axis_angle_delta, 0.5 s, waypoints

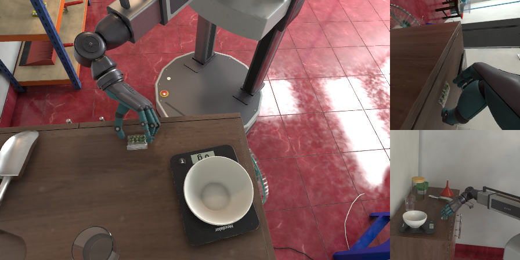R 657 171 27, 58 42 -70, -55 83 5, 61, tips 15 10 122, 21 86 123, 4 85 123, -13 86 120, -28 87 105. Camera 852 459 636, -43 -26 -86, -62 79 7

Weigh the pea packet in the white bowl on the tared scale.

position: -0.1 0.0 -1.3; gripper: 5.6; thumb: 0.0 0.3 0.0; index: 0.0 -0.1 0.0; middle: 0.0 -0.3 -0.1; ring: 0.0 -0.2 0.0; little: 0.0 -0.2 0.1
